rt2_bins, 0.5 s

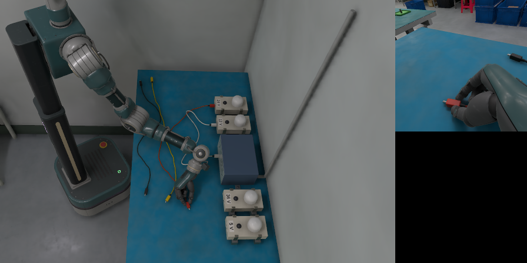R 223 -662 765, -16 -66 -73, -97 25 -1, 1, tips 15 35 125, 16 58 126, 6 43 74, -10 40 66, -21 39 60. Base. Camera -192 -1138 2224, 37 43 -82, 83 -55 9

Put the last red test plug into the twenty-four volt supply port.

0 129 129 149 126 127 149 254 130 146 118 132 111 117 128 128 125 128 128 124 129 129 125 128 128 128
